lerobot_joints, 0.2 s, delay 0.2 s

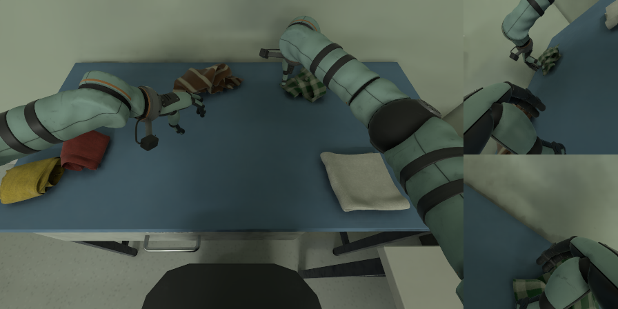R joints 79 27 -48 47 56 -81 79, 735 -175 844, 0 0 -100, 94 -35 0, 52, tips 13 7 104, 18 72 105, 4 71 105. L joints 57 61 -47 123 70 -62 46, 498 98 903, 15 -15 -98, -69 69 -22, 50, tips 13 -8 104, 18 -71 105, 3 -71 105. Torso joints 195. Base. Head 0 48. Camera 167 1 1298, 52 0 -86, 0 -100 0
{"right_j1.pos": 78.5, "right_j2.pos": 26.6, "right_j3.pos": -48.4, "right_j4.pos": 46.6, "right_j5.pos": 56.1, "right_j6.pos": -80.7, "right_j7.pos": 78.9, "right_grip.pos": 64, "right_thumb_x.pos": 12.9, "right_thumb_y.pos": 7.3, "right_thumb_z.pos": 104.3, "right_index_x.pos": 18.0, "right_index_y.pos": 71.8, "right_index_z.pos": 105.0, "right_middle_x.pos": 3.5, "right_middle_y.pos": 71.4, "right_middle_z.pos": 105.2, "left_j1.pos": 57.5, "left_j2.pos": 60.9, "left_j3.pos": -47.4, "left_j4.pos": 122.9, "left_j5.pos": 69.8, "left_j6.pos": -61.6, "left_j7.pos": 46.1, "left_grip.pos": 62, "left_thumb_x.pos": 12.9, "left_thumb_y.pos": -8.1, "left_thumb_z.pos": 104.4, "left_index_x.pos": 17.9, "left_index_y.pos": -70.5, "left_index_z.pos": 105.3, "left_middle_x.pos": 3.5, "left_middle_y.pos": -70.7, "left_middle_z.pos": 105.0, "t1.pos": 194.5, "forward.pos": 0.0, "left.pos": 0.0, "turn_left.pos": 0.0, "pan.pos": 0.0, "tilt.pos": 48.1}

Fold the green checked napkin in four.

{"right_j1.pos": 77.9, "right_j2.pos": 25.8, "right_j3.pos": -48.9, "right_j4.pos": 45.1, "right_j5.pos": 54.9, "right_j6.pos": -78.6, "right_j7.pos": 78.4, "right_grip.pos": 64, "right_thumb_x.pos": 13.0, "right_thumb_y.pos": 8.0, "right_thumb_z.pos": 104.3, "right_index_x.pos": 18.0, "right_index_y.pos": 71.4, "right_index_z.pos": 105.8, "right_middle_x.pos": 3.6, "right_middle_y.pos": 70.7, "right_middle_z.pos": 105.3, "left_j1.pos": 57.5, "left_j2.pos": 60.9, "left_j3.pos": -47.4, "left_j4.pos": 122.9, "left_j5.pos": 69.8, "left_j6.pos": -61.7, "left_j7.pos": 46.1, "left_grip.pos": 62, "left_thumb_x.pos": 13.0, "left_thumb_y.pos": -7.9, "left_thumb_z.pos": 104.4, "left_index_x.pos": 17.9, "left_index_y.pos": -70.7, "left_index_z.pos": 105.3, "left_middle_x.pos": 3.5, "left_middle_y.pos": -70.8, "left_middle_z.pos": 105.0, "t1.pos": 194.5, "forward.pos": 0.0, "left.pos": 0.0, "turn_left.pos": 0.0, "pan.pos": -0.1, "tilt.pos": 48.1}
